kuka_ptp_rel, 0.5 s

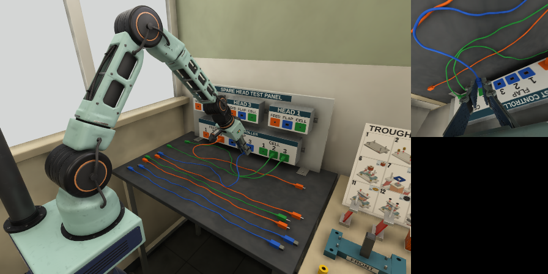R joints -2 32 -10 109 -13 6 24, 647 -91 108, 54 -16 -82, 28 96 0, 13. Torso joints 374. Base. Camera -134 -508 570, 71 57 -41, 62 -79 -3

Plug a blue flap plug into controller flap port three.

PTP_REL {A1 12.88, A2 8.55, A3 16.56, A4 -10.14, A5 -5.27, A6 1.53, A7 -11.76}
GRIP(0.0)
